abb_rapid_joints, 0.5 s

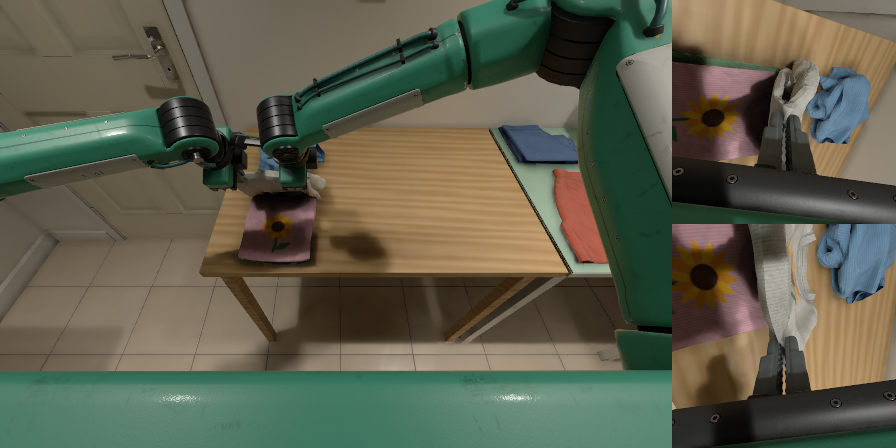R joints 111 4 -115 99 79 -66 7, 587 83 174, 46 1 -89, 89 4 46, 4. L joints 88 52 -90 121 -119 79 164, 585 219 176, 47 0 -88, 88 4 47, 5. Torso joints 579. Base. Head 0 53. Camera 130 2 602, 60 0 -80, 0 -100 0
T_ROB_R: MoveAbsJ [110.8,3.5,-115.0,98.8,78.6,-65.7,7.0], vmax, fine, tool0;
T_ROB_R: g_MoveTo 4.3;
T_ROB_L: MoveAbsJ [87.7,52.3,-90.1,121.1,-119.1,79.5,164.0], vmax, fine, tool0;
T_ROB_L: g_MoveTo 4.9;
Set_torso [579.1];
Set_base [0.0,0.0,0.0];
Set_head [-0.1,52.8];

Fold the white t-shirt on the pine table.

T_ROB_R: MoveAbsJ [110.5,3.4,-115.3,101.4,77.1,-66.0,10.1], vmax, fine, tool0;
T_ROB_R: g_MoveTo 2.5;
T_ROB_L: MoveAbsJ [87.5,53.2,-91.7,123.8,-120.5,79.2,166.4], vmax, fine, tool0;
T_ROB_L: g_MoveTo 2.9;
Set_base [0.0,0.1,0.0];
Set_head [-0.2,52.8];
